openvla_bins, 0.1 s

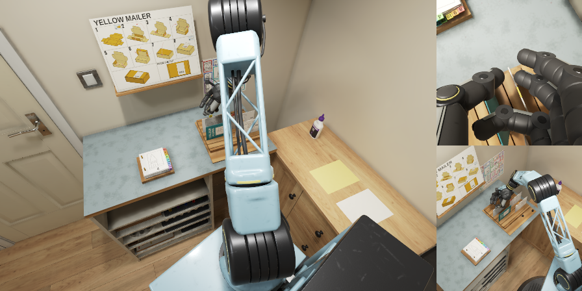R -58 -184 1105, -58 54 60, 9 -69 71, 12, tips 0 -19 176, 30 19 178, 0 17 178, -30 -25 119. Camera 906, 0 -65 -76

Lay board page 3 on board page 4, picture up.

133 127 130 132 122 117 20 128 128 128 128 128 128 128 128 128 128 128 128
